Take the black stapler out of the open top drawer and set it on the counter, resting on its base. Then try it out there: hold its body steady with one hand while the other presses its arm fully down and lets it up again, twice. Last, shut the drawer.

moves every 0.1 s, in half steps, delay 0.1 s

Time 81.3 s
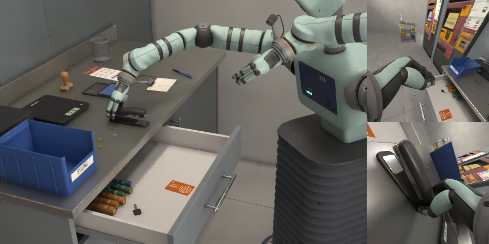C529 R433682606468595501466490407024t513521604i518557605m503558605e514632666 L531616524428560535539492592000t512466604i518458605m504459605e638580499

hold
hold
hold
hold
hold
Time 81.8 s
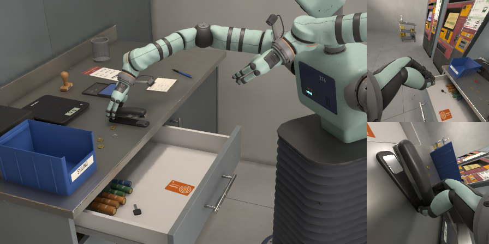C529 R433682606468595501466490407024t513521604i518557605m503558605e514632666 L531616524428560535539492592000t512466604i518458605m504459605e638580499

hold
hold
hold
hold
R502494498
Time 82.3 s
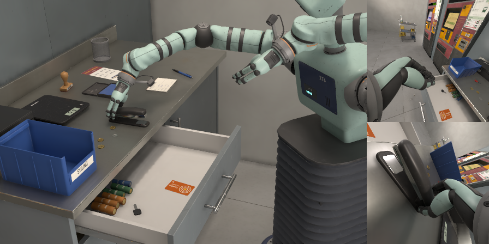C529 R433682606468595501466490407024t513521604i518557605m503558605e514632666 L531616524428560535539492592000t512466604i518458605m504459605e638580499

hold
hold
hold
L504496499502500500500
L505494495510498502500t500497499
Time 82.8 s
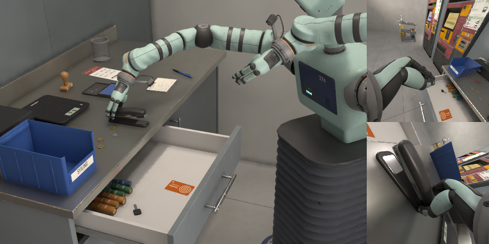C529 R433682605468595501466490407024t513521604i518557605m503558605e514632666 L531616524428560536539492592000t512466604i518458605m504459605e638581499

L508490490523496505500e509508488
L514484484539494508500e521514480
L516476481557492512500e527526467
L517470477577492514500e533536458
L518462471594492518500e537548451
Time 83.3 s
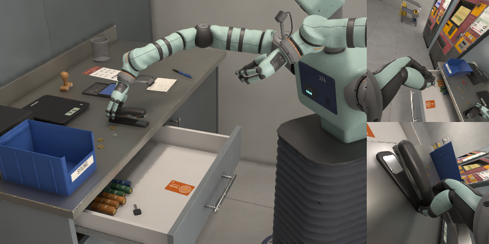C529 R433682605468595501466490407024t513521604i518557605m503558605e514632666 L533611520421532553536454581000t512466604i518458605m504459605e645587491

L519452467610492523500e536562444
L520444461626494525500e531578439
L519438451642496526500e522590437
L513436437654500525500e507602436
L510442426665506523500e490610441
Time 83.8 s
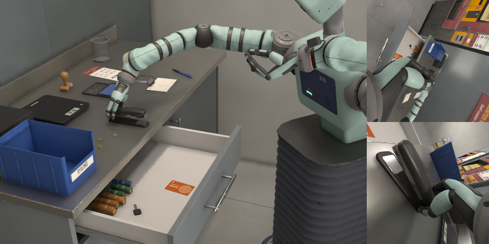C529 R433681605468595501466490407024t513521604i518557605m503558605e514632666 L537593507421448534550415486000t512466604i518458605m504459605e653610474

L501454420672512518500
L488472422675520513500
L471492435672526508500t501497499
L452508457668532499500
L431522487662538489500
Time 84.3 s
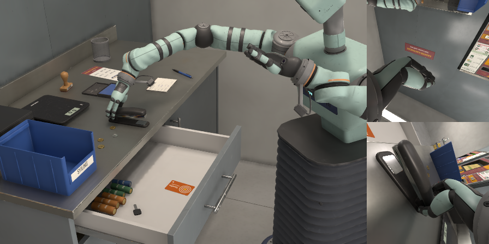C529 R433682605468595502466490407024t513521604i518557605m503558605e514632666 L529588485422461451540528413000t512466604i518458605m504459605e638636463

R503496503 L410536520649538481500
L384556553634538467500
L364580590612536454500
L364596622583532446500
L381602646555528444500e358516572
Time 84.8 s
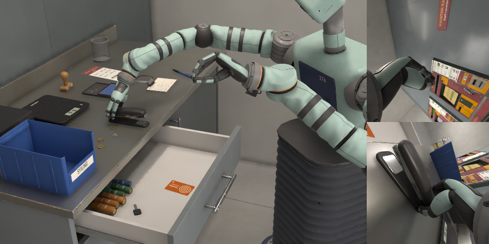C529 R433682605468595502466490407024t513521604i518557605m503558605e515632666 L496610504412543480547585477000t512466604i518458605m504459605e599647471

L404600662536528446500e374512582
L429592669525528450500
L457582665514526454500
L478570651507522459500
L493558629503520466500
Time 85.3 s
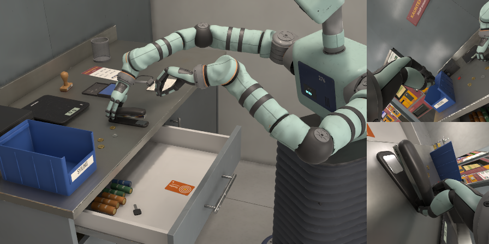C529 R433682606468595501466490407024t513521604i518557605m503558605e515632667 L478637550441580511577560478000t512466604i518458605m504459605e571647494

L502546605500516473500
L506534577498512479500
L508520551499508487500
L507506524499504494500
L505500505
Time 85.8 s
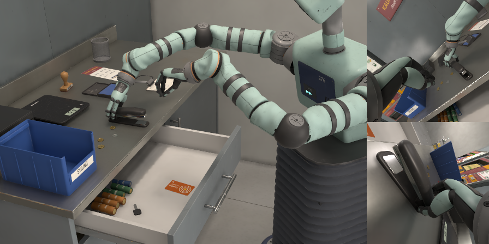C529 R433682606468595501466490407024t513521604i518557605m503558605e515632667 L479646570458589515584545470000t512466604i518458605m504459605e564645505

hold
hold
hold
hold
hold
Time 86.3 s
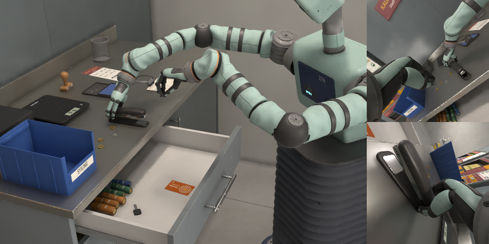C529 R433682606468595501466490407024t513521604i518557605m503558605e515632667 L479646570458589515584545469000t512466604i518458605m504459605e564645505

L505494497
hold
hold
hold
L488510518
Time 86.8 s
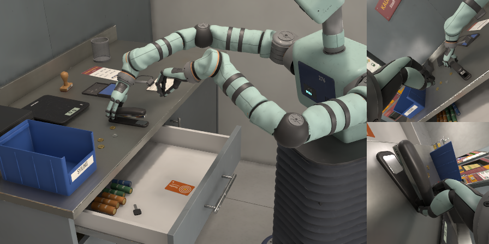C529 R433682606468595501466490407024t513521604i518557605m503558605e515632667 L479646569458589515584545469000t512466604i518458605m504459605e564645505

L472524537
L458536554
L449544565
L446546570
L449544569
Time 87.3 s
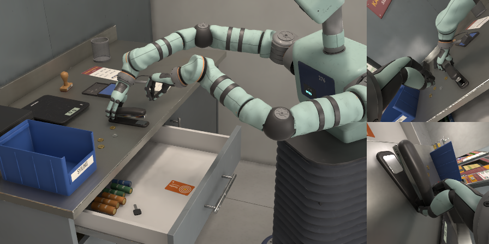C529 R433682606468595501466490407024t513521604i518557605m503558605e515632667 L467657585458590516584544469000t512466604i518458605m504459605e558648523

L457538556499500504500
L468528542
L475522531502500502500
L480516524
L491508512
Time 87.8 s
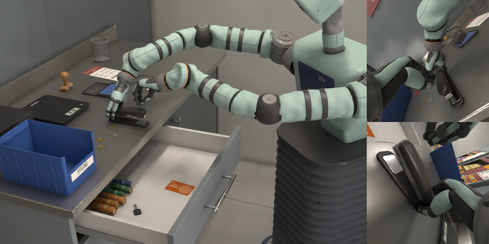C529 R433682606468595501466490407024t513521604i518557605m503558605e515632667 L456666597458589516584545469000t512466604i518458605m504459605e556646542

hold
hold
hold
hold
hold
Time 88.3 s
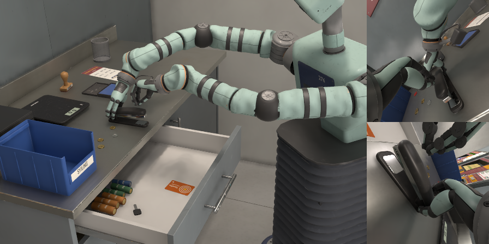C529 R433682605468595501466490407024t513521604i518557605m503558605e515632667 L456666597457589516583546469000t512466604i518458605m504459605e556646543

hold
R506494499 L508496500
hold
hold
hold
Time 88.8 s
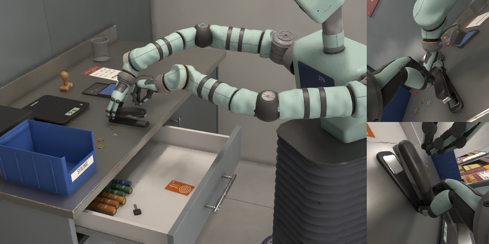C529 R433682606468595501466490407024t513521604i518557605m503558605e515632667 L456666597457589516583546469000t512466604i518458605m504459605e556646543

L507508497500502500500
L507520497500506500500
L505522497
L506522499
L506524499
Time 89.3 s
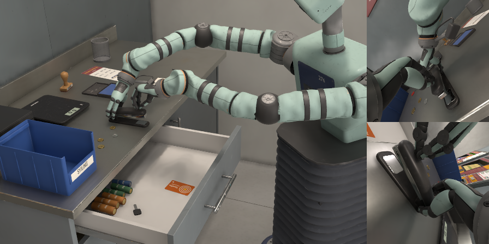C529 R433682606468595501466490407024t513521604i518557605m503558605e515632667 L456671597457589517583546467000t512464603i518457605m504459605e557649542

L504528499t502486494i499512495m500505497
L503532497t504474485i497521489m501510494
L503532497t505469479i495525485m501512492
L503524497t505473481i495517489
Lt506478485i497518489
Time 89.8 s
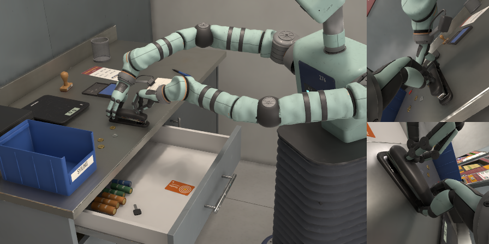C529 R433682606468595501466490407024t513521604i518557605m503558605e514632666 L457675597457589517582547467000t512453598i518464603m503461603e557652543

Li497518488m501510495
Lt506480486
L501516496
L501504496
L503488497t505485491i498514492m501508497
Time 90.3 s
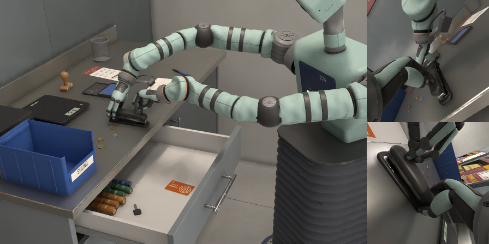C529 R433682606468595501466490407024t513521604i518557605m503558605e514632666 L456675597457589517582546467000t512452599i517465602m504461603e557651543

L503472497t503492496i499508494m500505498
L503466497t501499501i500503497m500503500e498474502
L505464497t501506505i501498499m501500501
L507466497t500510505i502495501m501498501
L508490500
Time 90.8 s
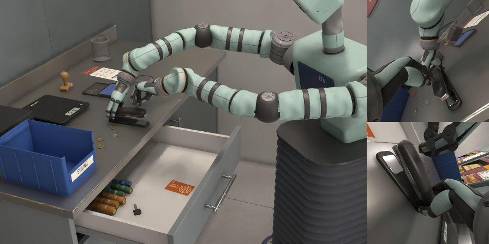C529 R433682605468595501466490407024t513521604i518557605m503558605e515632667 L456667597458589517583546467000t512454602i519462602m503460605e556646542

L506514499t498510503i501497501
L506524499t498509503i501498501
Rt501511498i499492498m501496499 L506526499
L506526499t497509503i502498501
L507528497
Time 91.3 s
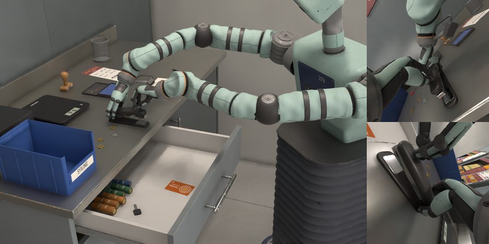C529 R433682606468595501466490407024t513521604i517557605m504558605e515632667 L456673597457589517583546467000t512454602i520461602m503460604e557649542

L504532499
L504532499
L502526498t496509502i501498501e501504506
L502520500e500498508
L502506500i502498501e499494506
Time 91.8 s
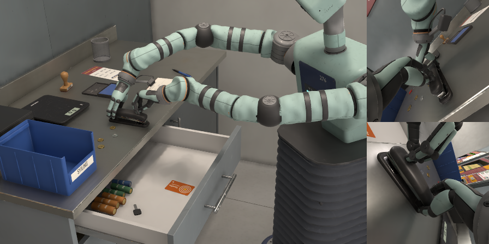C529 R434682606468595502466490407024t513521604i517557605m504558605e514632666 L457675597457589517582547467000t512455601i521461603m503460603e557650542

L500488500
L502472500
L504464499
L504464499m500500501
L507466497
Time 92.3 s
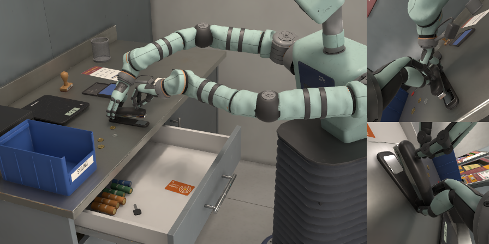C529 R433682606468595501466490407024t513521604i517557605m504558605e515632667 L456669597458589517583546467000t513456601i522460603m503461604e556645542

L507476497
hold
hold
Li500499501
Rt501509498i500494499m500497499 L509494498
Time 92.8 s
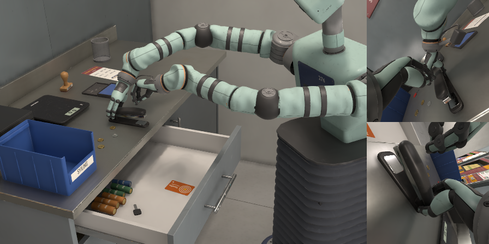C529 R433682606468595501466490407024t513521604i517557605m504558605e515632667 L456666597458589517583546467000t513457602i522460603m503461604e556644542

Rt500503500i500498500m500499500 L520480494
Rt500499500i500501500m500501500 L532466486t496508502m499498501
Rt500499500i500501500m500501500 L540460464t495519505i502492502m499487504
Rt500498500i500502500m500502500 L545462440t495539504i502468504m497466505e510498416
Rt500498500i500502500m500503500 L544470426t494550500i503456501m498454502e515498411
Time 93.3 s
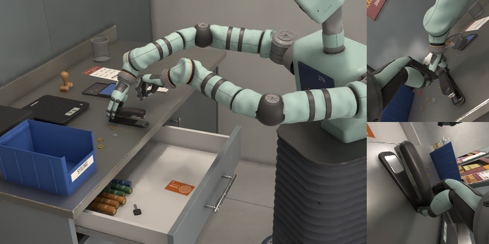C529 R433681606468595501466490407028t513519605i517559605m504559605e515632667 L464658589457589517583546467010t509472606i524450606m502449608e557644526

R507492497t500494500i500505500m500506500 L544474419t500540496i500461498m501463498
R511476498t500491500i500508500m500508500 L542476417t502524496i499476496
R516454499m499507500 L541476415t502510498i497490498m502491498
R525444499i500505500e507470508 L541476415i495497499m501496499
R529442496t500506500i501496500m499496500e509466508 L542476417t502501500
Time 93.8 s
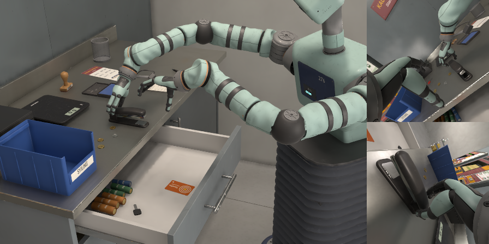C529 R436674605468595501466490407045t513510605i517567605m504568605e516627669 L474652567457589517582546467081t509511603i522411604m503411606e565644503

R546458487502500500500e512464513 L539476420
R566476477i500495500m500495500 L536478426i499498499
R584490469502500500500t500505500i500495500m500495500 L529482441t501499500i499498499
R598500464504500501500t500505500i500495500m500495500 L521488459t501499500
R602502462504502501500i500495500m500495500 L513492478
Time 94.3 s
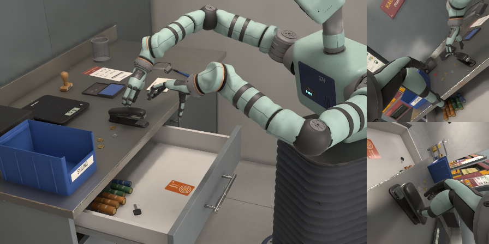C529 R455668599466594504466491407029t513519605i518560605m503561605e522616676 L482647549457589517583546467081t511510603i519414605m503410606e574643489

R600504462t500505500i500495500m500495500 Lt501500500i499497499
R600504462502500500500t500505500i500495500m500495500
R600504462504500501500t500505500i500495500m500495500
R602504460504500501500t500505500i500495500m500495500
R602504460t500505500i500495500m500495500
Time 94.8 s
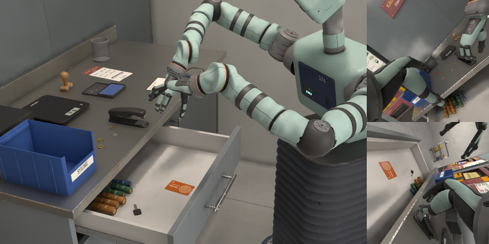C529 R482670588464593507465493407015t513525605i518553605m503553605e524610676 L483647548458589517583546467081t513510603i518411604m503410606e575642489

R601504460502502500500t499505500i500494500m500495500e493482466
R600504462504502501500t499506500i500494500m500495500e492478451
R600504462t500506500i500494500m500495500
R600506462504500499500t500506500i500494500m500495500
R600504462504502501500t500505500m500494500
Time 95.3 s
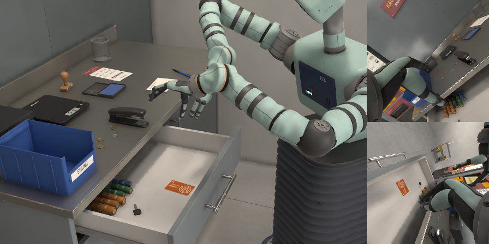C529 R509672578463592510464496407000t513533605i518545606m503546606e522604663 L483647548458589517583546467081t513510603i518411604m503410606e575642489

R600504462502502500500t501510496i499493497m500496498
R600510462502500500500t502522490i498484493m501493496
R596518463504500501500i498486494m501494497
R582540468504502501500t503519492e512498388
R567566475504502501500t502508496i499494497m499498499e504520395
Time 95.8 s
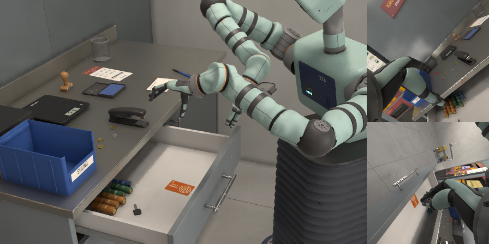C529 R535678568462591513463498407000t512540603i520539605m504542605e524599636 L483647548458589517583546467081t513510603i518411604m503410606e575642489

R542586486t500498500i498502500m499500500e494550413
R522596494502500500500i498503501m499500500
R508598500t501501500i499500500m500499500
R503592503502500500500
R502574502t501502499 L502496502
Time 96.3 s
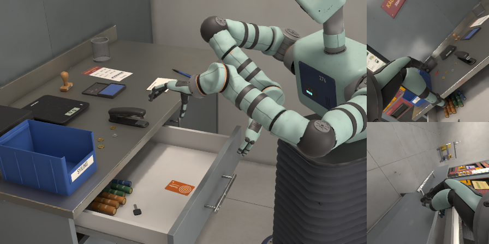C529 R541704565461591516462500407000t511538603i519542605m503543605e521617617 L483647548458589517583546467081t513510603i518411604m503410606e575642489

R502550502
R503524503
Ri500499500
hold
Rt500501500
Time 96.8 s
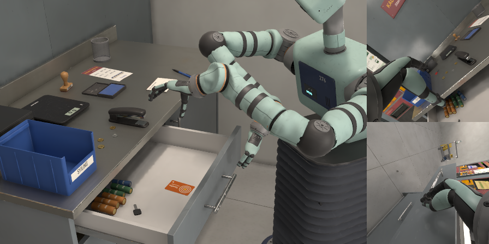C529 R541711565461591516463500407000t511538603i519542606m503543605e520624615 L483647548458589517583546467081t513510603i518411604m503410606e575642489

hold
hold
R500498502t500501499 L501498504
R497500503 L499498506
hold
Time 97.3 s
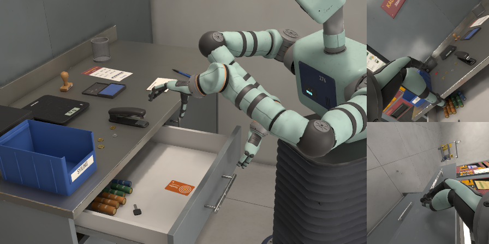C529 R541712566461591516463500407000t511538603i519542605m503543605e520624615 L482647549458589517583546467081t513510603i518411604m503410606e575642489

hold
hold
L502496500
R500498502
R488504508
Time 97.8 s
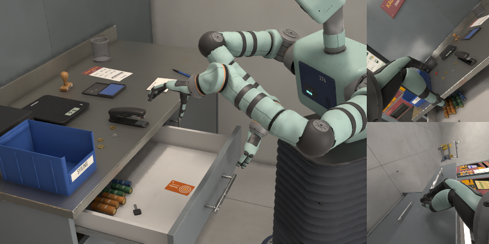C529 R540712566461591516463500407000t511538603i519541605m503543605e520624616 L482647548458589517583546467081t513510603i518411604m503410606e574642489

R473508513
R464510517500500502500
R459510518501500504500e487502530
R448506524503500507500e489494534
R430502532506502511500e487492544
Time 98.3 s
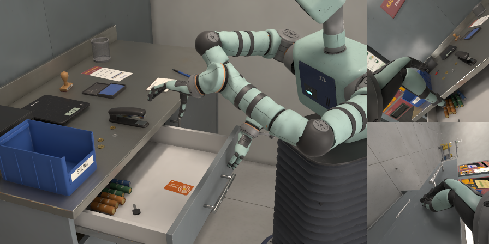C529 R530714570459589517463500407000t511537603i519541605m503542604e517625623 L483647548457589517583546467081t513510603i518411604m503410606e575642489

R416500537505502515500e488492545
R414500537505500515500
R416500537507500516500m499501501
R419498536507500516500t501501499
R419498536507500516500
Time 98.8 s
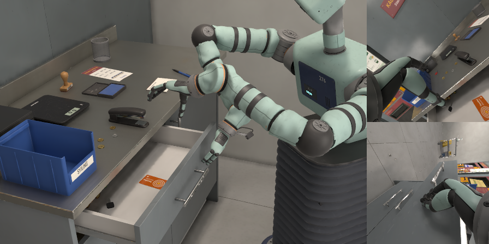C529 R508715579447582522463500407000t511537603i519541605m503542605e514623635 L482647549458589517583546467081t513510603i518411604m503410606e574642489

R417498535505500515500e492512547
R417498535505502515500e491518551 L502498502
R415498535505502515500e493524552
R415496535505500515500e497518544
R417496535505500513500e499510533
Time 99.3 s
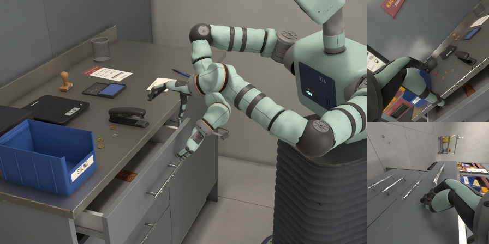C529 R485715588437573526462500407000t511537602i519541605m503541604e513627648 L482647549458589517583546467081t513510603i518411604m503410606e574642489

R421496534504500511500e499520533
R428496532504500511500e499522533
R444496525502500509500
R462496516501500506500
R475496511
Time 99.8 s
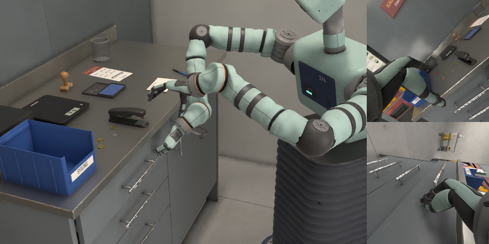C529 R468715595431567528463500407000t511537602i519541605m503542605e513630655 L482647549458589517583546467081t513510603i518411604m503410606e574642489

R480496508
R484496507m501499500
R487496505
R491496504
hold
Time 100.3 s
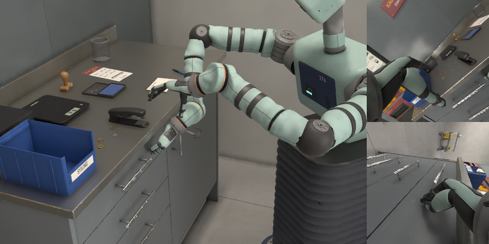C529 R464715597431567528463500407000t511537602i519541605m503541605e513630656 L482647548458589517583546467081t513510603i518411604m503410606e575642489

hold
hold
hold
R515496497
R537496488t501501500i501500500m499502501
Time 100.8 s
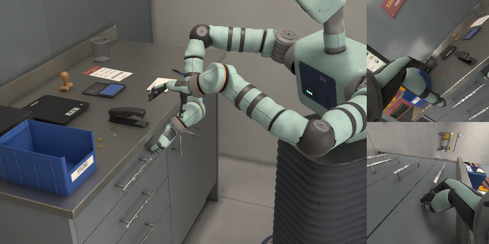C529 R465715596431567528462500407000t511537602i519541605m503542606e513630656 L482647549458589517583546467081t513510603i518411604m503410606e574642489

R560488476497500495500t500489503i502510503m499512503e499492484
R576476471496500489500t500469503i503530503m498531503e501478484
R582466468494500482500t501453500i501543500m500539501e503474486
R580460468492500478500t501460497i499539497m501536497e506464493
R576458469490500478500i498526495e508462493
